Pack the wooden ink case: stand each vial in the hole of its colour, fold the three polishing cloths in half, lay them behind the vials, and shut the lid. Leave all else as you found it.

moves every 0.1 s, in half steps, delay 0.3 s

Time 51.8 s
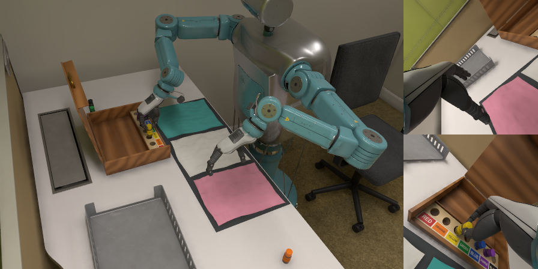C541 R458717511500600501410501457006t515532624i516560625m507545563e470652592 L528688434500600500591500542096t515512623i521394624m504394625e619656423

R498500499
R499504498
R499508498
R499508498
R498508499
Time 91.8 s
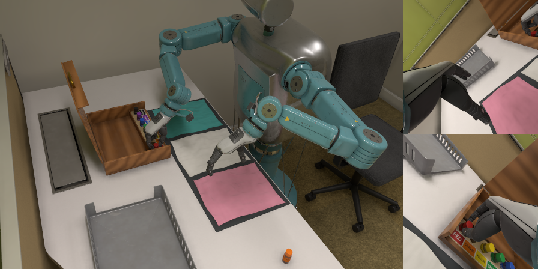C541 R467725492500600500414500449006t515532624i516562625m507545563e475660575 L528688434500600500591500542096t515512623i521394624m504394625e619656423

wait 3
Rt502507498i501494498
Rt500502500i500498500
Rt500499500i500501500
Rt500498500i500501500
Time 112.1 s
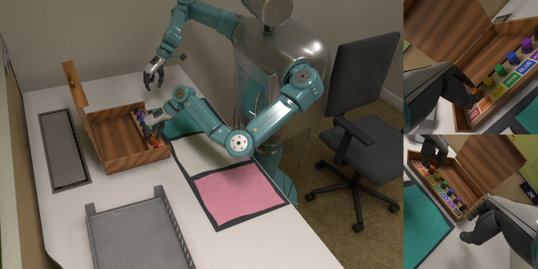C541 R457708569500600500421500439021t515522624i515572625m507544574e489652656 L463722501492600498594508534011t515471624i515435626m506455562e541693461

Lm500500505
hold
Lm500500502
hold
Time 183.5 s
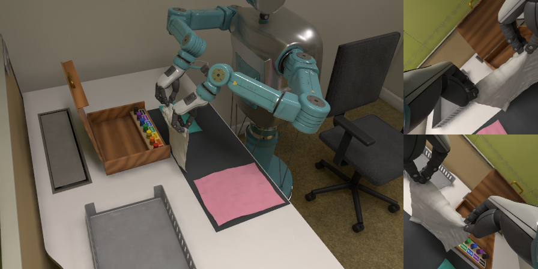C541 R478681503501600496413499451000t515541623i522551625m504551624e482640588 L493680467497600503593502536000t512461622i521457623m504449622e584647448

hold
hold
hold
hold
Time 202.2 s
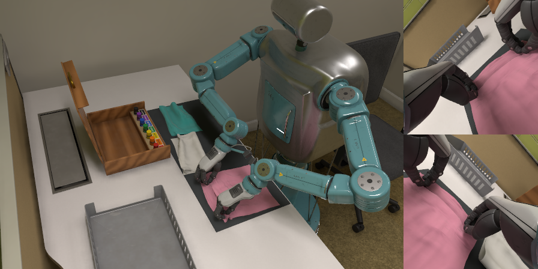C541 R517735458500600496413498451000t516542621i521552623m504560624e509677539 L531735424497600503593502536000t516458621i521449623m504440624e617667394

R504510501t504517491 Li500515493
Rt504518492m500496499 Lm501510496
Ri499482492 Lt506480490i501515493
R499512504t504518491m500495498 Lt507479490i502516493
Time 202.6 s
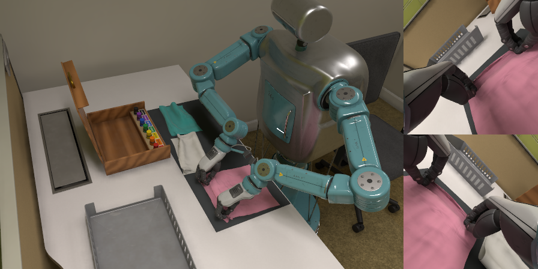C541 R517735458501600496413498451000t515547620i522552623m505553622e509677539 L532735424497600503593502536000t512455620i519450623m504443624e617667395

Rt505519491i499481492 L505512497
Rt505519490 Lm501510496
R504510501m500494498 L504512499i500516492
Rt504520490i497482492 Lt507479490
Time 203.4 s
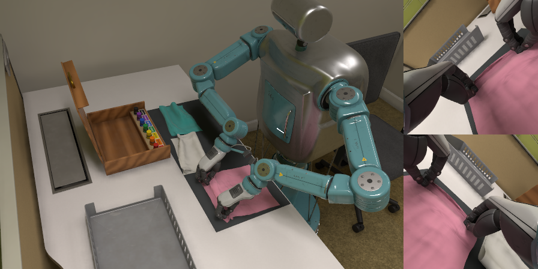C541 R517735458500600495413498451000t514547621i522551625m504552623e508677539 L532735423497600502593502536000t512454621i521451623m505444624e617667394

Ri498480490m501494497
R502508501 L507510498
R502496501 L507498498m501511495
R499480502 L505482497
R498462499502500501500 L501466498t506479489
R496454499m501493497 L497456497501500498500
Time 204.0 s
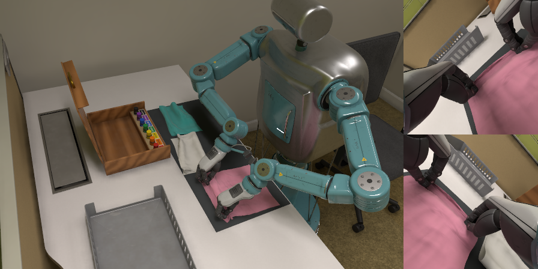C541 R517735458501600496413498451000t513547621i521551625m504551623e509677539 L531734424497600503593502536000t512454621i521452624m504445625e617667394

R495456496 L497456497
R494472498 L497472497
Rt505522489m500493496
R500500500
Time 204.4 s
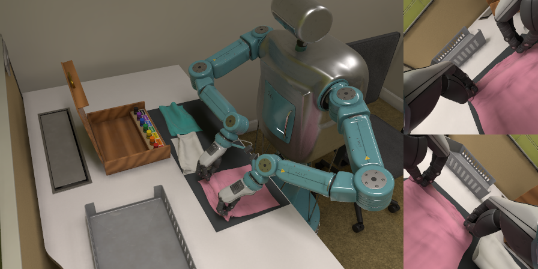C541 R517728458501600497413499451000t513547621i521550625m504551623e507673539 L532728423498600503593501536000t512454621i521452624m504446625e618664394

R500500500t505521490i498481491 L500500500
Rt504515492i499485493m500496498
R502502501t503508495i500492496m499501499
R502504499500498500500t501488501i502512502m499514502
R504504499500496500500t501471503i503527503m499526503
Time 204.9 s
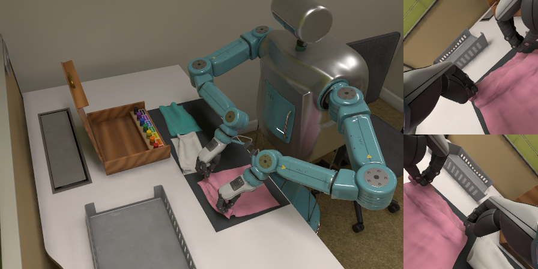C541 R516724458501600497413499451000t513547621i521550625m504551624e507671538 L532725423499600503593500536000t512454621i521452624m504446625e618663394

R504504499500496500500t501468503i502525502m499520502
R504504499500496500500i500518499m500514500
R504504499500496500500i500507498
R504506501500496500500t500497500i499503499
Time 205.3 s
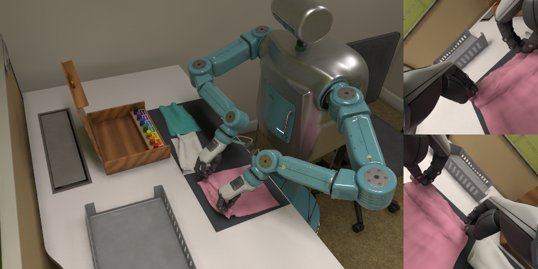C541 R517725458501600497413499450013t514536622i522563627m503565626e507671538 L532725423499600503593500536000t512454621i521452624m504446625e618663394

R504506501500496500500i499500499
R504508499500496500500m501500500
R504508499500496500500
R502510499t501501501
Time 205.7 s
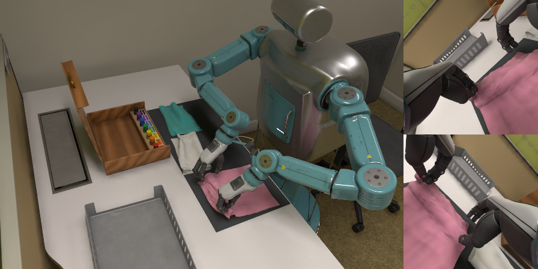C541 R518726458501600497415499448050t514514624i522580626m503579626e507672539 L532725423499600503593500536000t512454621i521452624m504446625e618663394

R502512501i500499500
R500512500
R500512500
R500512500t500501500
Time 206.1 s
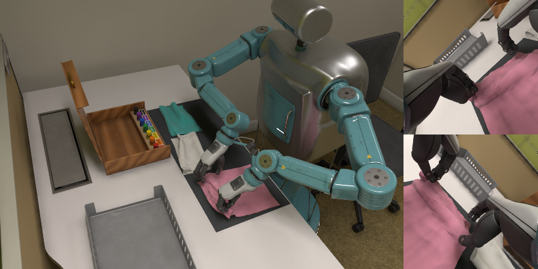C541 R518727458501600497416499445050t514514624i521579626m504579626e507672539 L532725423499600503593500536000t512454621i521452624m504446625e618663394

R502512501
R500510500
R500510500
R500512500
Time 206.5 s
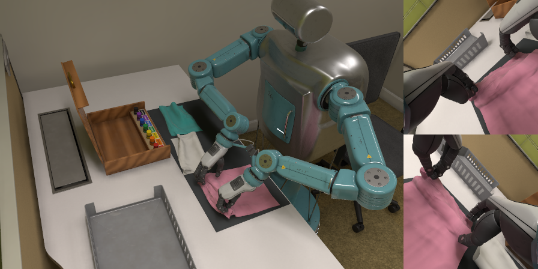C541 R518730458501600497416499445049t515515625i521578626m504579626e507674539 L532725423499600503593500536000t512454621i521452624m504446625e618663394

R502512501
R500508500
R500504500
hold
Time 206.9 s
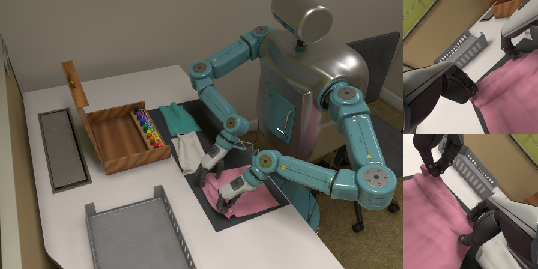C541 R519732458501600497416499445048t515515625i521578626m504579626e508675539 L532725423499600503593500536000t512454621i521452624m504446625e618663394

hold
hold
R500502500
R500504500
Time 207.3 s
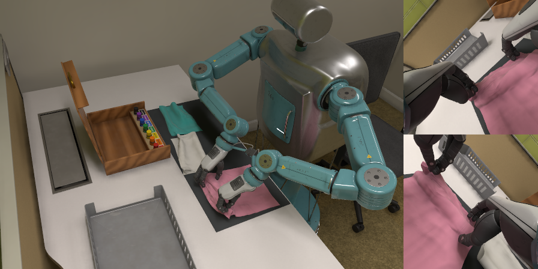C541 R519733458501600497416499445048t515515625i521578626m504579626e508675539 L532725423499600503593500536000t512454621i521452624m504446625e618663394

R500504500
R500504500
R500506500
R500506500
R500506500
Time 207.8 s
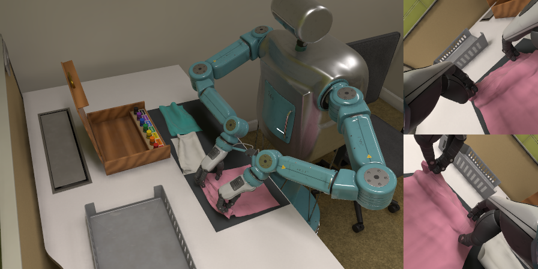C541 R519734458501600497416499445048t515515625i521578626m504579626e508675539 L532725423499600503593500536000t512454621i521452624m504446625e618663394

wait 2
Rt500504500i500496500m500496500
Rt500505500i500495500m500495500
Ri500495500
Rt500506500i500494500m500499500
Ri500494500
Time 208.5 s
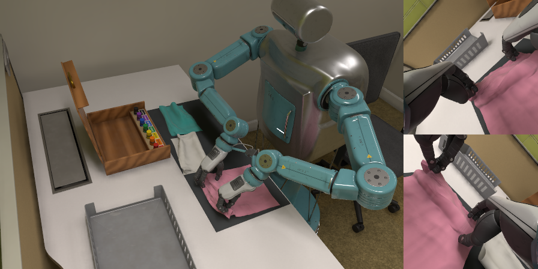C541 R518734458501600497416499445048t515515625i521577626m504578625e508676539 L532725423499600503593500536000t512454621i521452624m504446625e618663394

Rt501502500i500494500
R500504500t501501500i500494500
Ri500494500
Ri500494500
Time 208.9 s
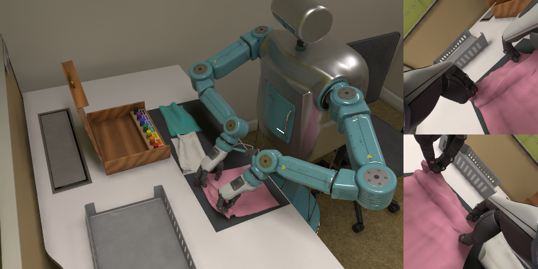C541 R519734458501600497416499445042t515516625i521570626m504578626e508676539 L532725423499600503593500536000t512454621i521452624m504446625e618663394

Ri500494500
Ri500494500
Ri500494500
R500506500i500493500
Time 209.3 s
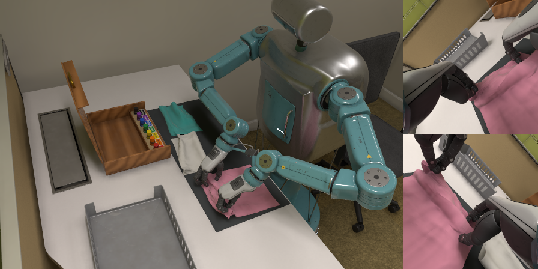C541 R519734458501600497416499445039t515516625i521563626m504577626e508676539 L532725423499600503593500536000t512454621i521452624m504446625e618663394

Ri500493500
Ri500493499
R502504501t501505500i500496499m500499500
Rt501512498i499495497m500496499
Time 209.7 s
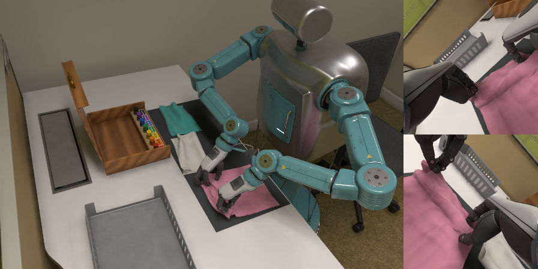C541 R518734458501600497416499445035t515516625i521555626m504577625e508676539 L532725423499600503593500536000t512454621i521452624m504446625e618663394

Rt501518497i499492497m500494499
Rt502520496i499492497m500492499
R500504500t501515497i499494497m500493499
Rt501513497i499493497m500494499
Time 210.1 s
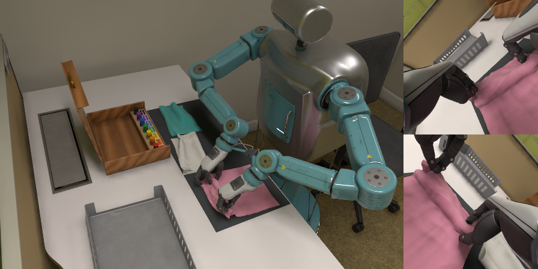C541 R519734458501600497416499445028t515519625i521547624m504577625e508676539 L532725423499600503593500536000t512454621i521452624m504446625e618663394

R500504500i500492496
Rt501513497i500491496m500497500
R498506499m500497500
Rt501514497m500497500
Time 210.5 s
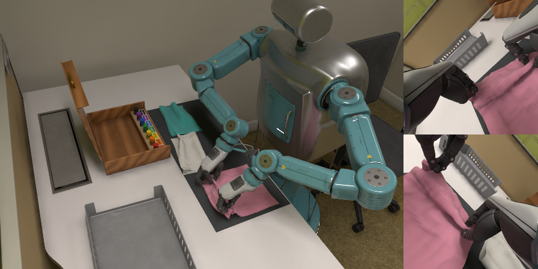C541 R519735458501600497416499445013t515529623i519545624m504569624e508676539 L532725423499600503593500536000t512454621i521452624m504446625e618663394

hold
R498504501500500500500
Rt502514496
Rm500498500
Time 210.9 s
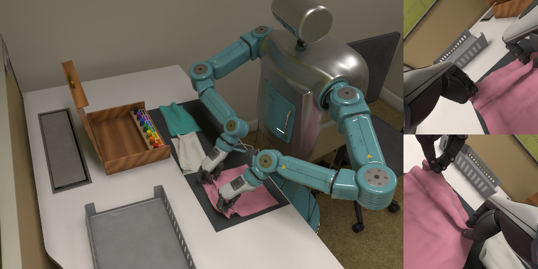C541 R519735458501600497416499445009t515530624i518545623m504565624e508676539 L532725423499600503593500536000t512454621i521452624m504446625e618663394

R498504499500500500500
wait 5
R498506501
hold
R498504499
hold
hold
hold
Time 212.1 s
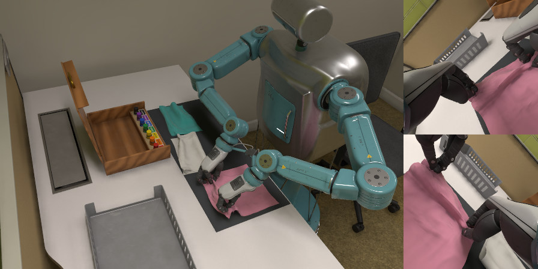C541 R519735458501600497416499445008t515531624i518545624m504563624e508676539 L532725423499600503593500536000t512454621i521452624m504446625e618663394

hold
R496492501 L496488499499500502500
R493480502499502502500 L495478496
R493472502498504501500 L493472496499500502500
R495470503t501514496 L495470496
R494468500500502500500 L493470496
R492468498500502500500 L492470498
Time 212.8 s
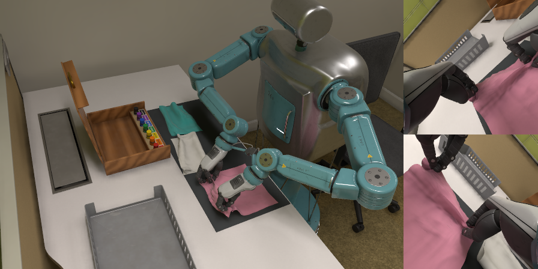C541 R518733458501600497416499445007t515532624i518545624m504563624e507675539 L531722422498600503593501536000t512454621i521452624m504446624e618662394

R492468498m500499500 L492470498
R492468500500502500500 L495470496
R490468497 L495470496
R490470497500502500500 L493470496
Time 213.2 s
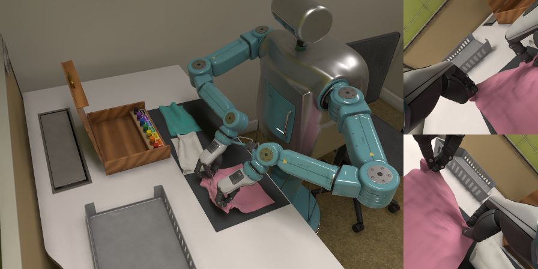C541 R517726458501600496415498447007t515532624i518545624m504563624e506671539 L530716422497600503593502536000t512454621i521452624m504446624e618660393

R490470497 L491470495
R490470497500502500500 L491472495
R490470497 L490472497
R489470496500502500500 L491472495
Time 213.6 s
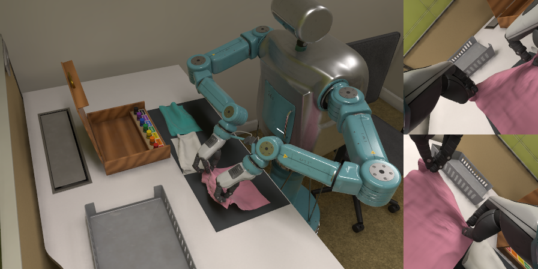C541 R515719457501600496414498448007t515532624i518545624m504562624e505667539 L528709421497600503593502536000t512454621i521452624m504446624e617658393

R487470494 L489470495
R487470494 L489470495
R487472494 L489472495
R485472493 L487472494
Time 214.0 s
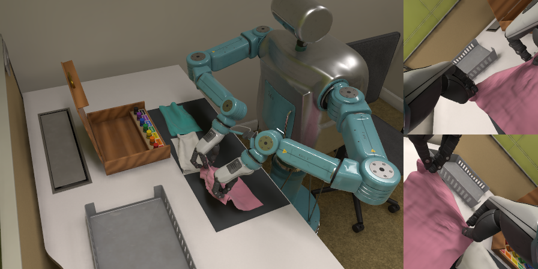C541 R513713456501600496414498449007t515532624i518546624m504562624e505664539 L526703420497600503593502536000t512454621i521452624m504446624e616657393

R485472493 L487472494e489484501
R487474494e501492498 L489474495
R489476495 L491478495
R490482497 L493482496
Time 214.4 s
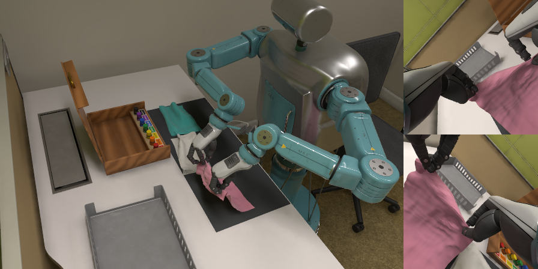C541 R510706455501600496414498450007t515532624i518546624m504562624e504660539 L524697419497600503593502536000t512454621i521452624m504446624e614655393

R494490498
L498496499
hold
hold
